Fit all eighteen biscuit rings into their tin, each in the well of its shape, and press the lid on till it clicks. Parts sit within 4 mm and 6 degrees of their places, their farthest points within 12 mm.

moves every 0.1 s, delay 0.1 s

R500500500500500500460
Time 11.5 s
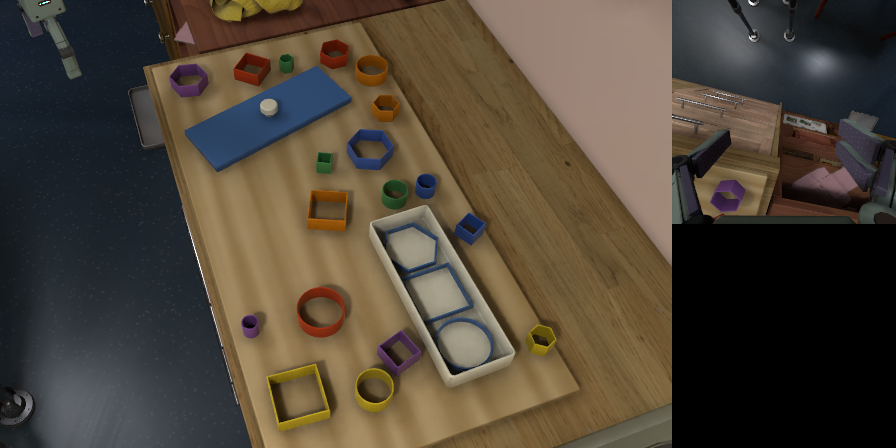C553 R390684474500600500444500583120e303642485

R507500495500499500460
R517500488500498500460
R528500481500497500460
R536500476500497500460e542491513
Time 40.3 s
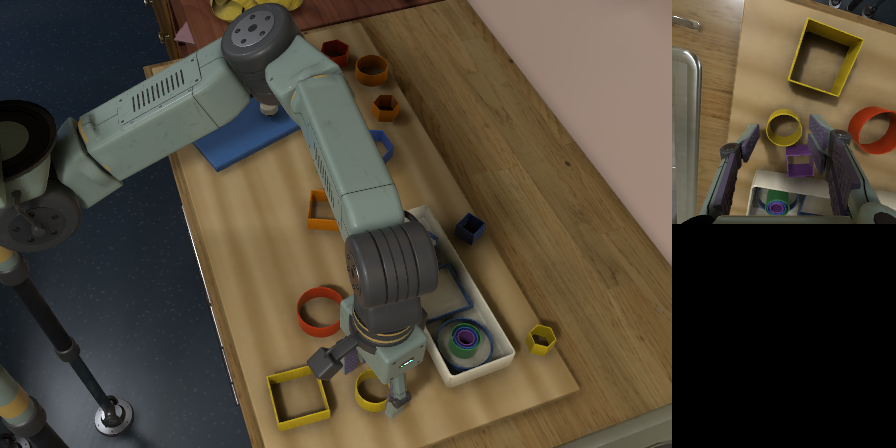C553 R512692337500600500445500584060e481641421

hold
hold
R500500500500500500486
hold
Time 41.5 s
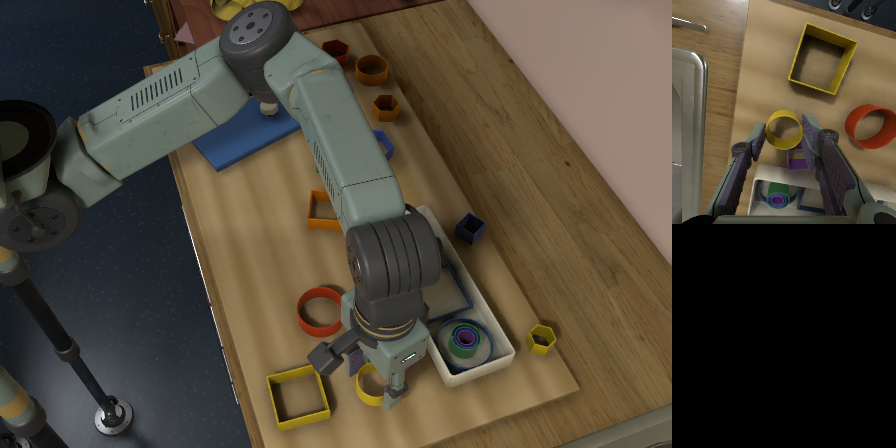C553 R513685338500600500445500584045e480638420

R527483515
R539492521
R543499524
R544501524
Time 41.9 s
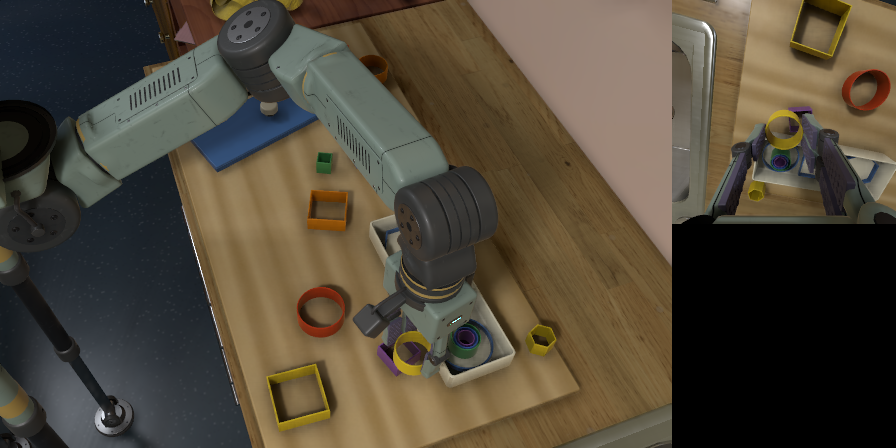C553 R529681346499600500445500584045e480639420

R535504519
R526505514
R516506509
R508506504
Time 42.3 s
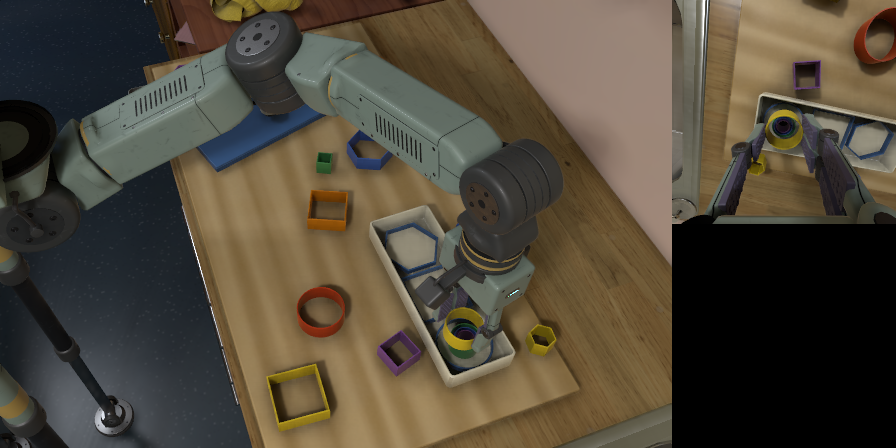C553 R540682352499600500445500584045e482642418

R503504501
R501503500
R500503500
hold
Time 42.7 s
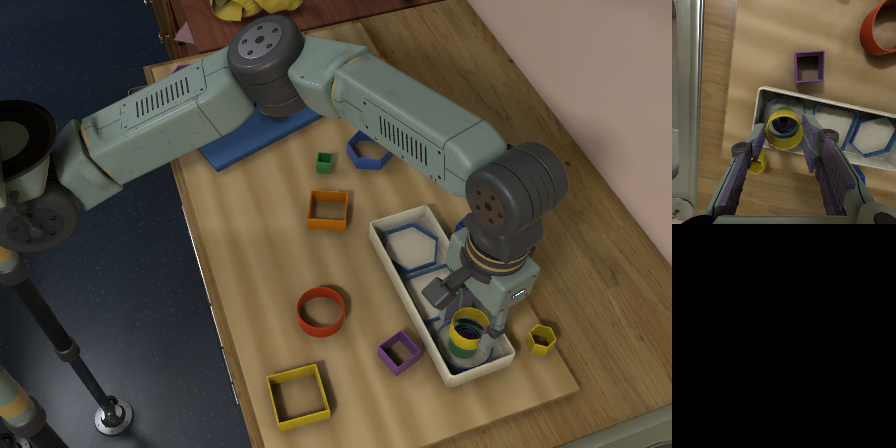C553 R541684353500600500445500584045e482643418

R500501500
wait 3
R499501500
R499503500
R500507501
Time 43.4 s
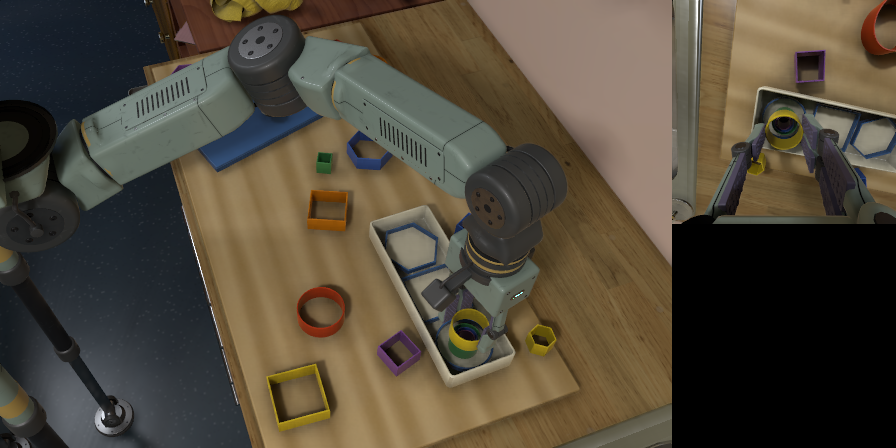C553 R541685353500600500445500584045e482643419

R500510501
R500513500
R500513499
R500511500
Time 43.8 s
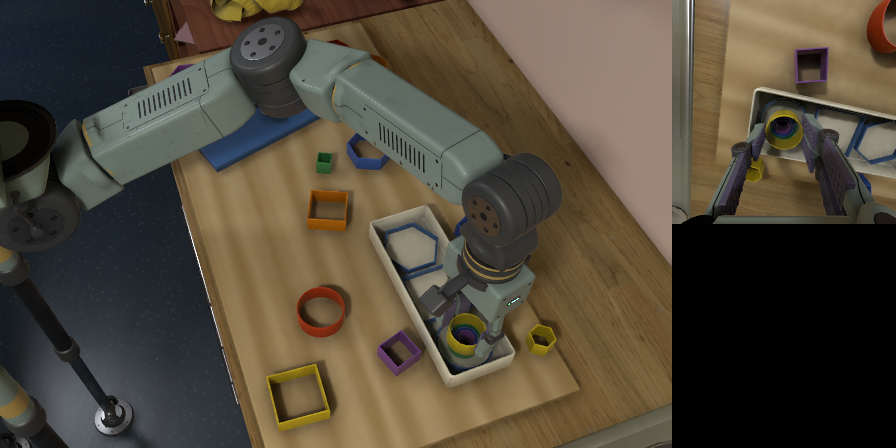C553 R541689353500600500445500584045e483645420

R500507500500500500510
R500504500500500500504
hold
hold
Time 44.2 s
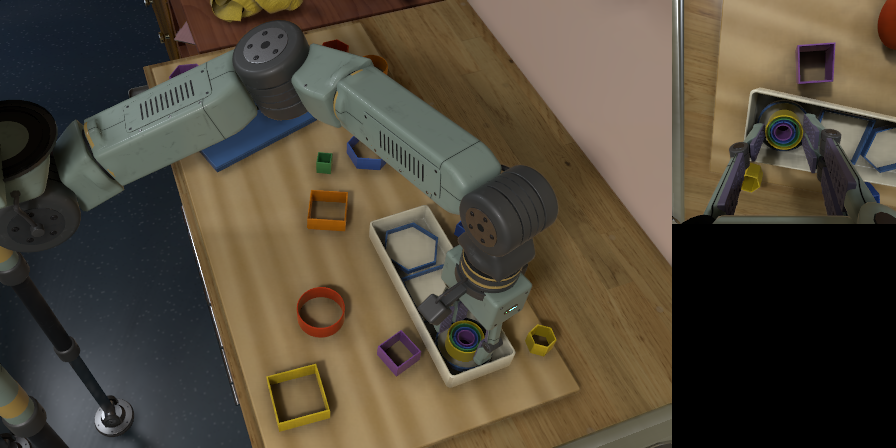C553 R541692353500600500445500584050e483646421

hold
hold
R500490500
R500482501500499500500
R498483509500495500500
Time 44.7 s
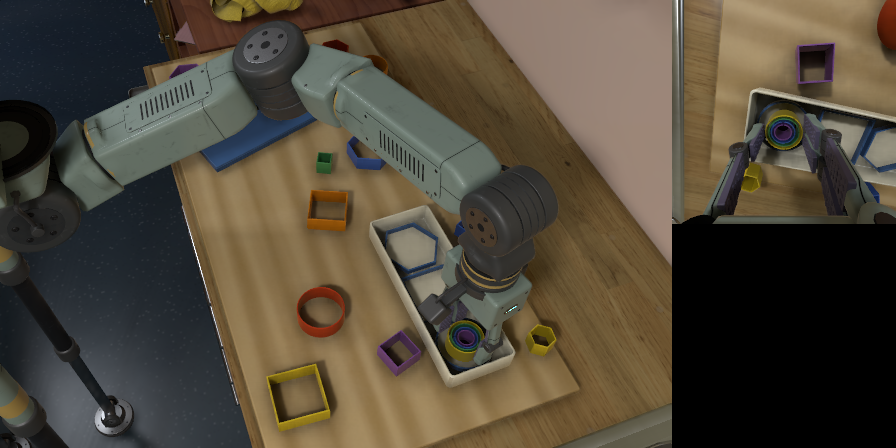C553 R541691353500600500445500584049e483646420

R496489519500491500521
R493493534500489500500
R491495546500488500500
R490497552500488500500
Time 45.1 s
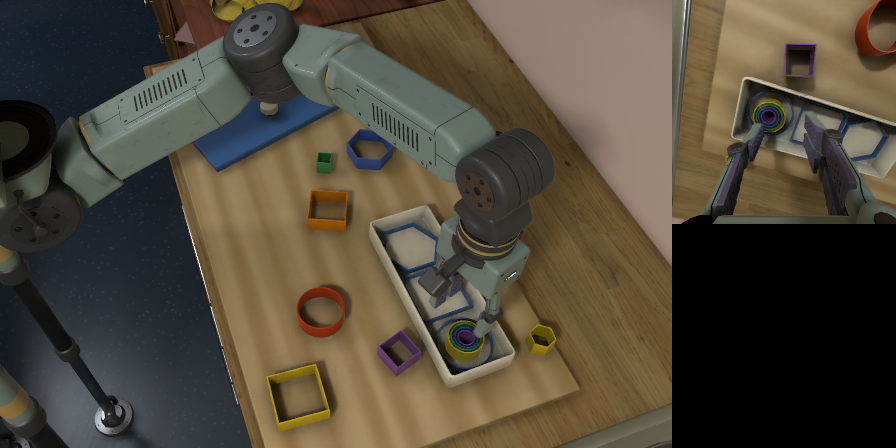C553 R539685361500600500436500577054e479643426

R490499552500488501500e476495538
R490500551500488501500
R490501551500488500500
R490501553500487500500
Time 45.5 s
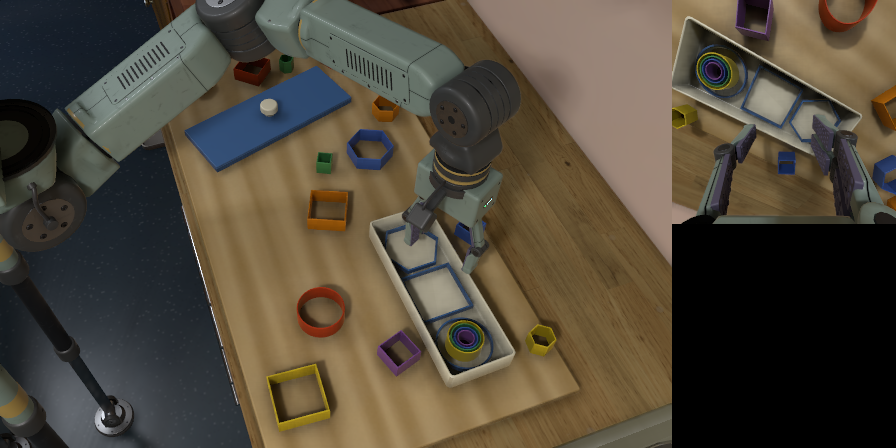C553 R534684387500600500421501562070e466641448

R490500552500487501500
R490500550501488501500
R490500552501488501500
R490500552500488500500
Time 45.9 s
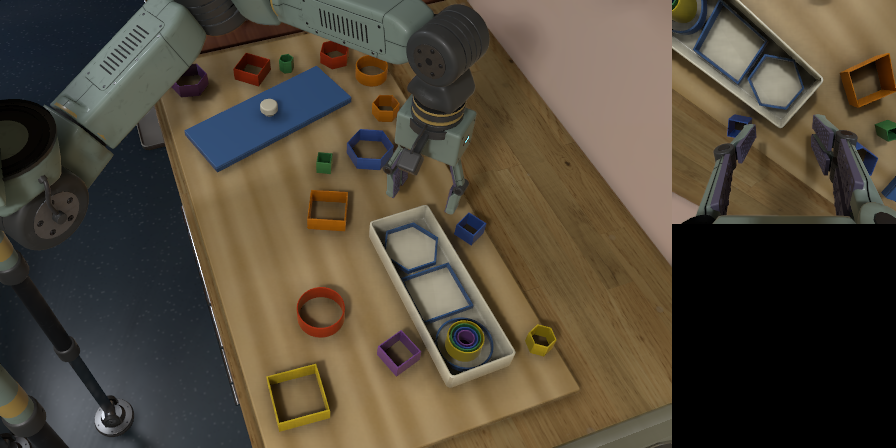C553 R531685407500600500412501548070e457641457

R490500552500488500500
R490500551501488501500
R490500552501487501500
R490500551500488500500
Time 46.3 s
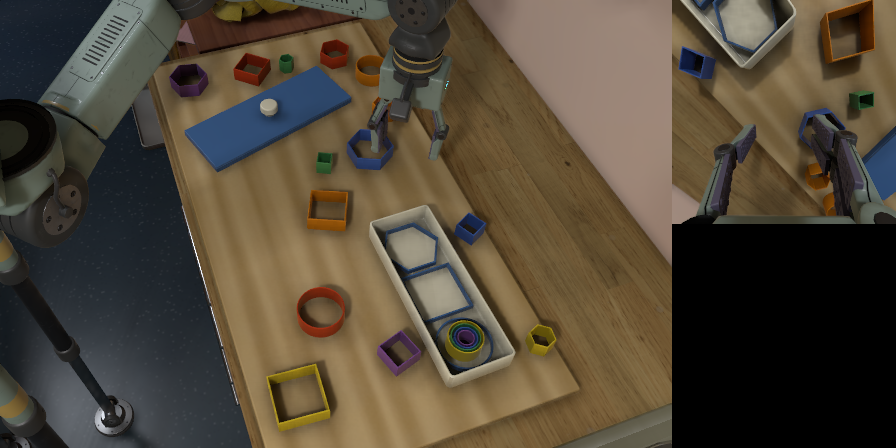C553 R526684432500600500404500528070e443642467

R490500552500488500500
R490500550500488500500
R489500552501487500500
R489500551501488500500
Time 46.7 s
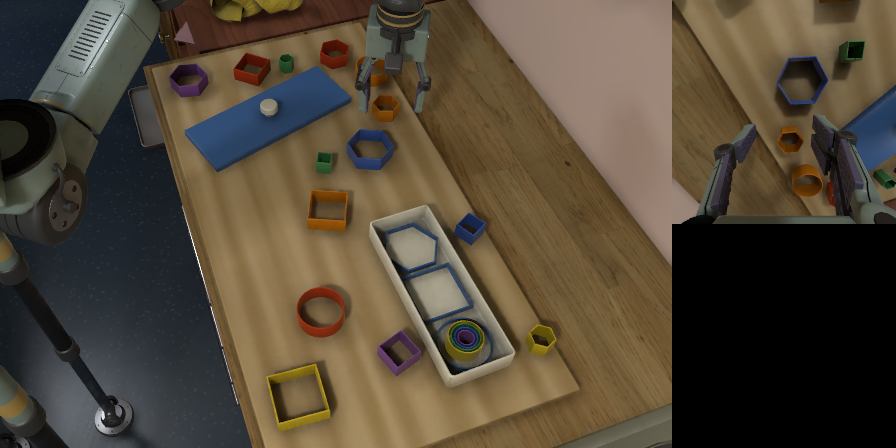C553 R522684452500600499401500512070e435643471

R490500550501488500500
R492502545500488500500
R493503538500488500500
R495505525501491500500
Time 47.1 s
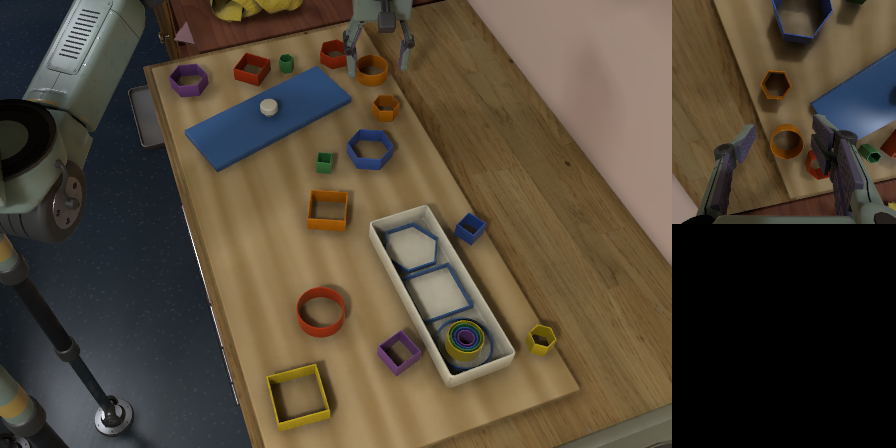C553 R517685474500600499400500494070e429644474

R498506512501494500500
R500505504
R500504501
hold
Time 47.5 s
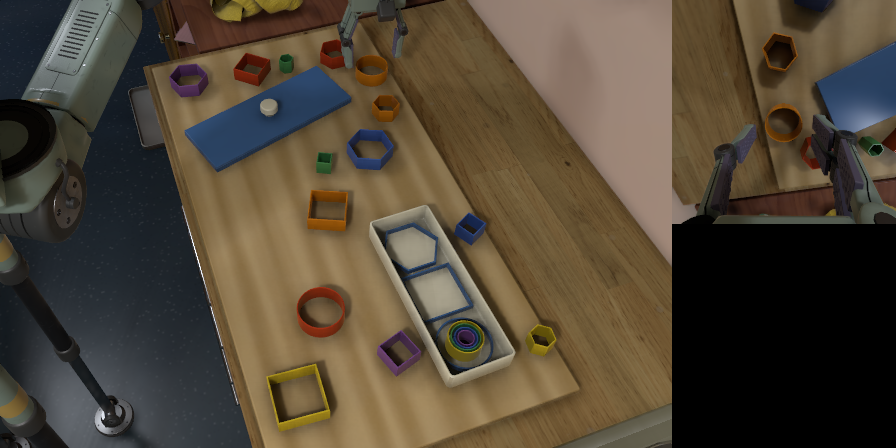C553 R516687481500600500401500484070e428645475

hold
hold
R500504500
R500509500
R500512500
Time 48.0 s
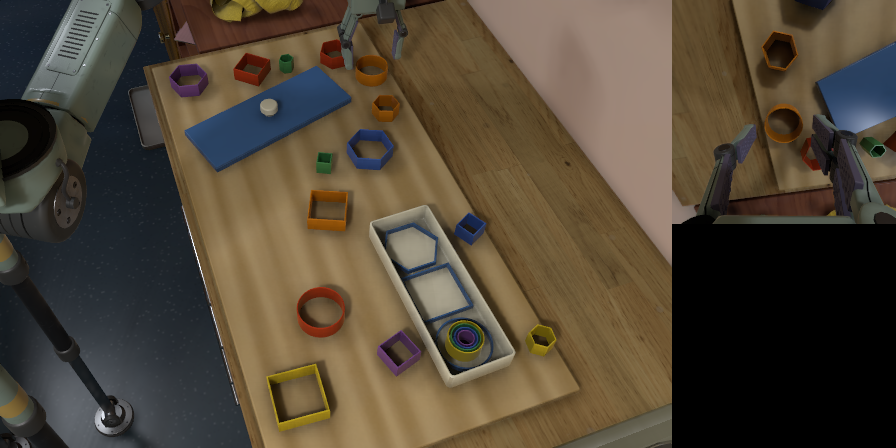C553 R516688481500600500401500484070e428646475

R500512500500500500494
R500509500
R500505500
hold
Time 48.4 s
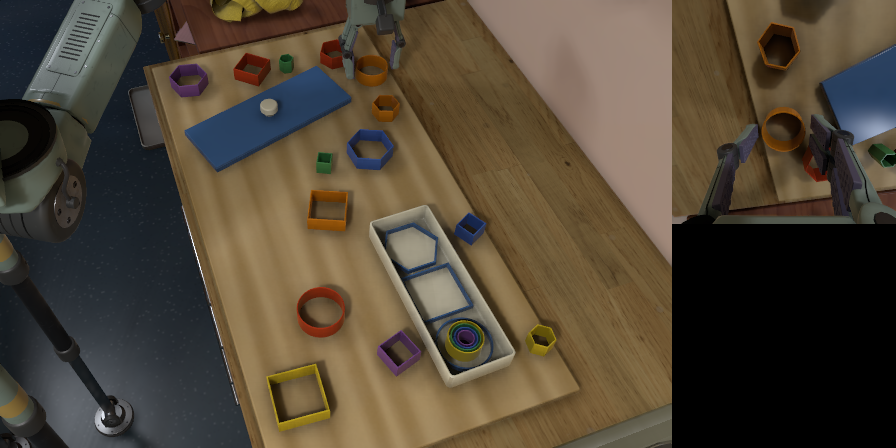C553 R516693481500600500401500484064e427648476

hold
R500500500500500500486
hold
hold
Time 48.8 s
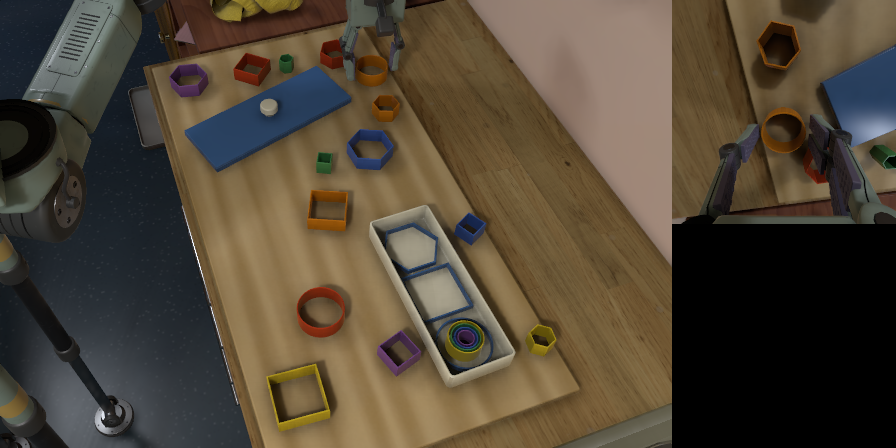C553 R516693481500600500401500484061e427648476

hold
hold
hold
R500489500
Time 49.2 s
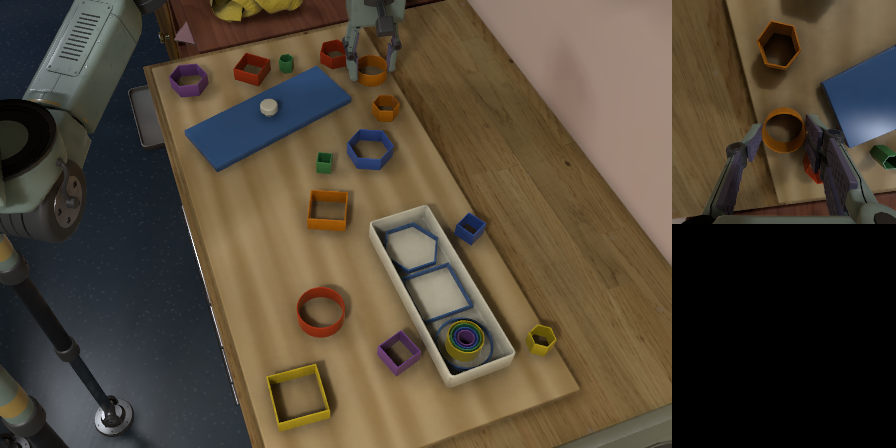C553 R516693481500600500401500484053e427648476

R501478499
R502473492500503500500
R503475482500506500500
R507482466500508500500e508485491
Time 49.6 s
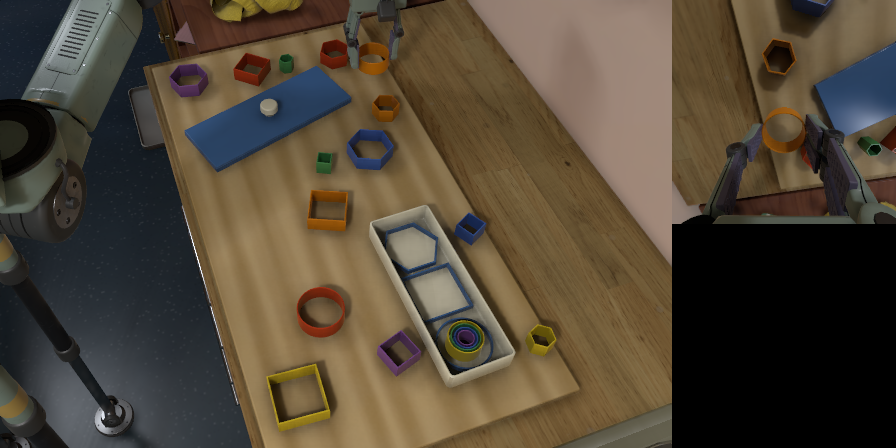C553 R517683477500600500401500488053e429643474

R509491453500509500500e511488491
R510497448500509500500e513495493
R511499447500509500500
R511500448500509500500
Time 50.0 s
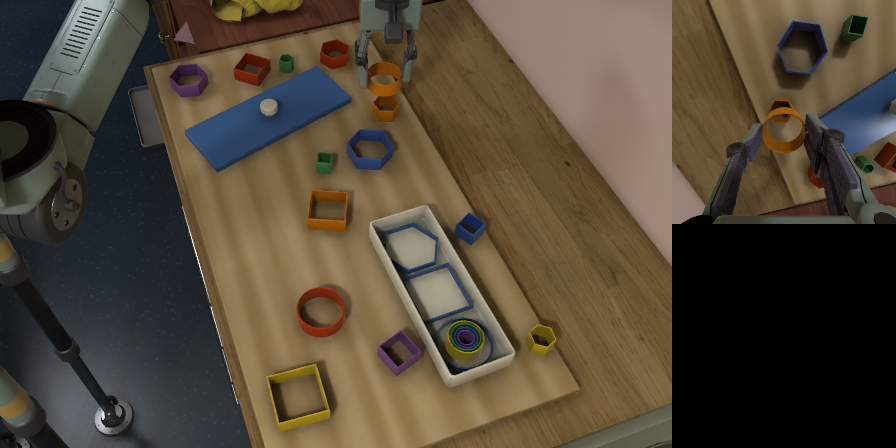C553 R520681458500600500400500500053e432640471

R510500448499509500500
R510500448499509500500
R510500447500509500500
R511501447500509500500
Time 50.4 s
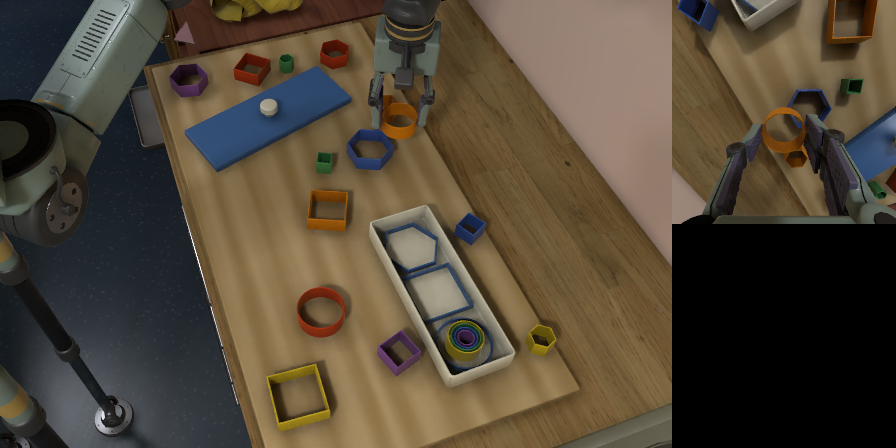C553 R525681435500600500401500514053e441639467

R511501447499509500500
R510500448499509500500
R510500447500509500500
R511500447500509500500
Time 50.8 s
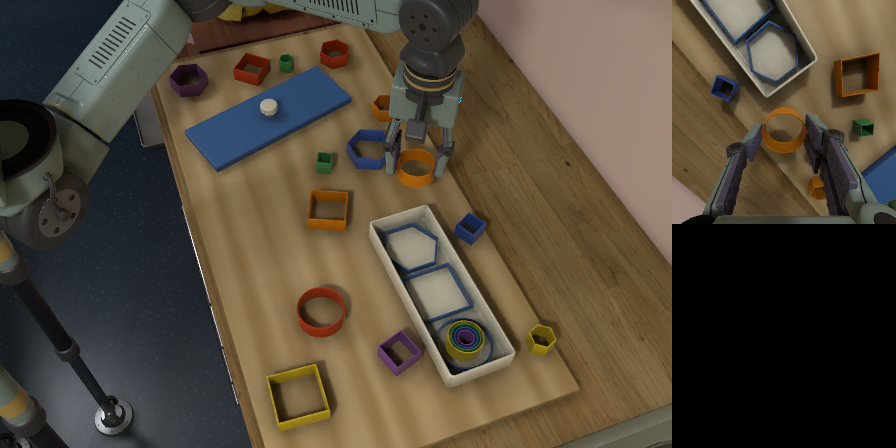C553 R530681409500600501404500529053e455638456

R511501447499509500500
R510501447499510500500
R510500448500509500500
R510500448500509499500
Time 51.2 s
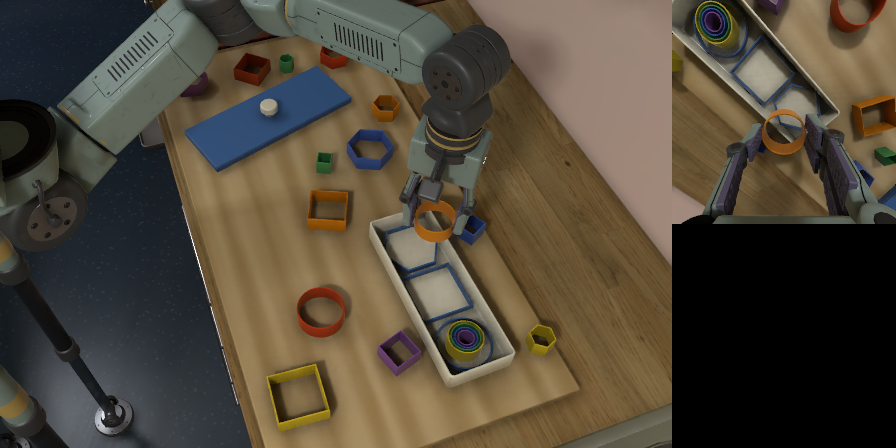C553 R535681386499600500409499542053e468638443

R511500447500509499500
R511500448499509500500
R510501448499509500500
R508503458500509499500
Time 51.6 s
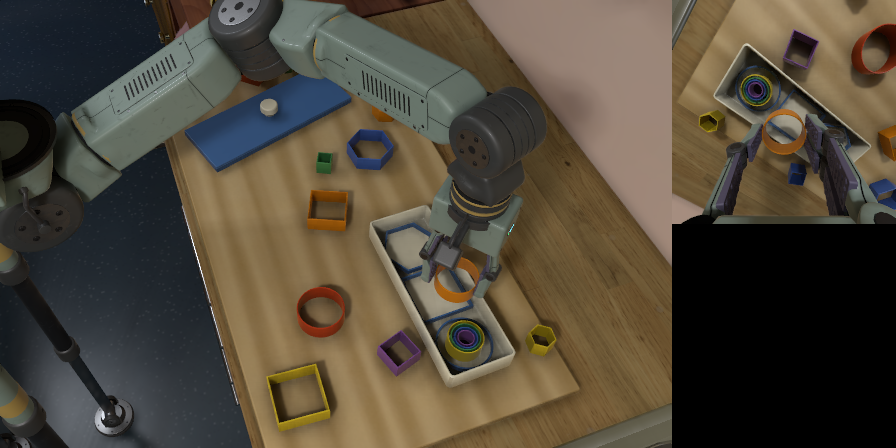C553 R539681365499600500415499553053e476639430

R506504469500509499500
R504505482499506499500
R501505491499503500500
R500504497
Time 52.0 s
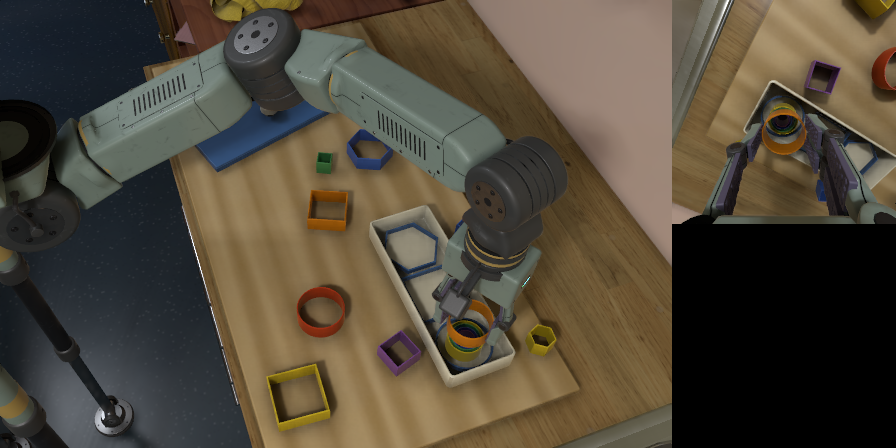C553 R541683353500600500421500562053e481641419

R500503499
R500502501500500499500
R500502501
hold
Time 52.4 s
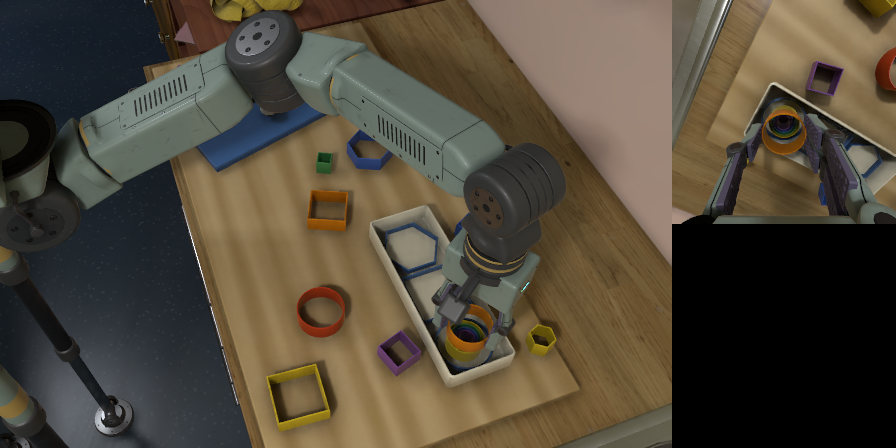C553 R541684353500600500422500562053e482641419

hold
hold
R500501500498500503500
R500501500496500504500
R500502500497500503500
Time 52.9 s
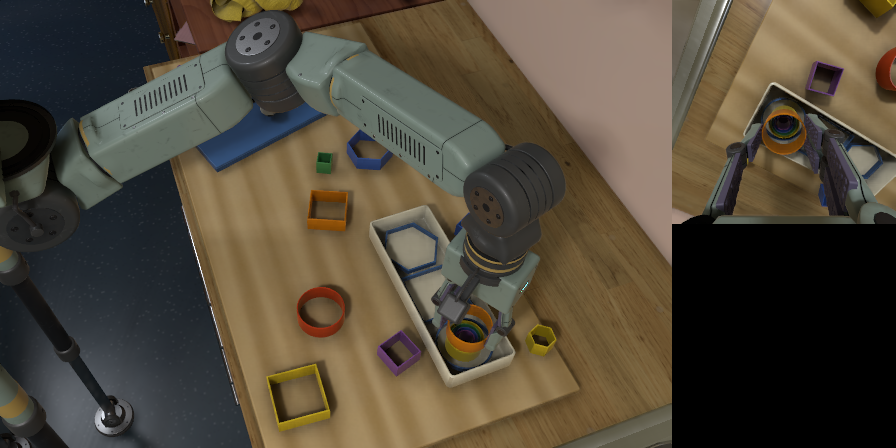C553 R541685353498600498422500562053e482643419

R500503501
R500506500
R500510500
R500512500
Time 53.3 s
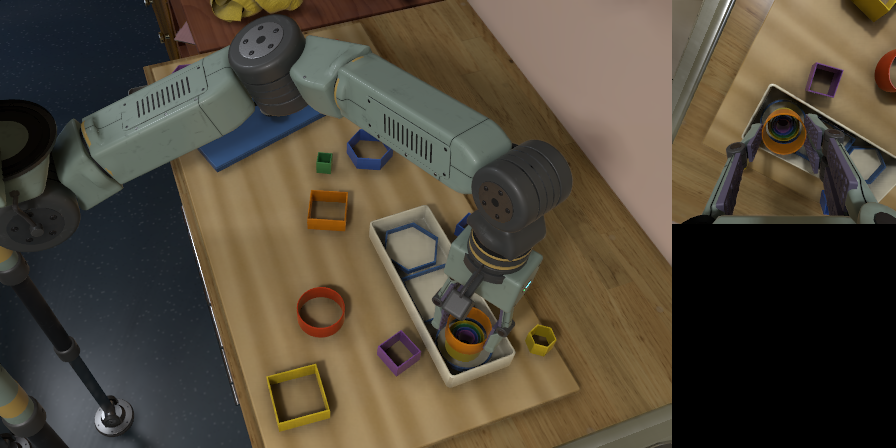C553 R541687353496600496422499562053e483644420

R500513500
R500510500
R500507500500500500505
hold
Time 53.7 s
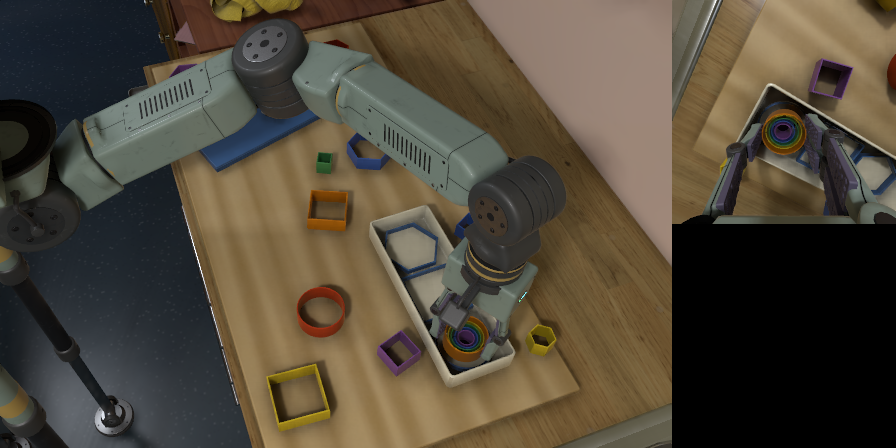C553 R541692353496600496422499562053e483646421

hold
hold
hold
hold
R500491500502500498500e497490497
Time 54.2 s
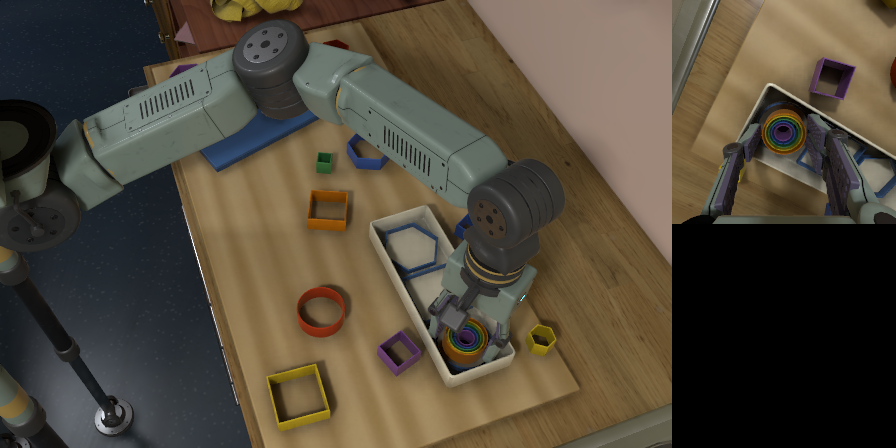C553 R541692353496600496422499562058e483646421

R499483500504500496500
R492484502
R483490504501500499521
R469494508
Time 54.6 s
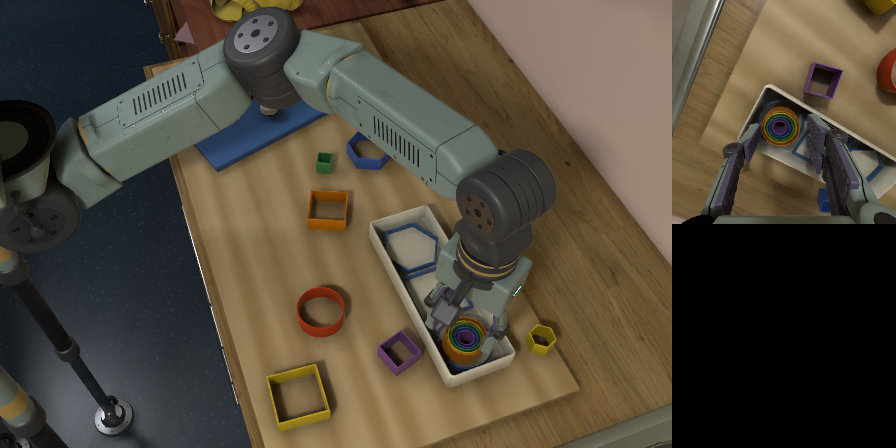C553 R537686354500600500422500562059e480641422

R457495510
R451497511
R452500512e486505531
R452500512e488510529
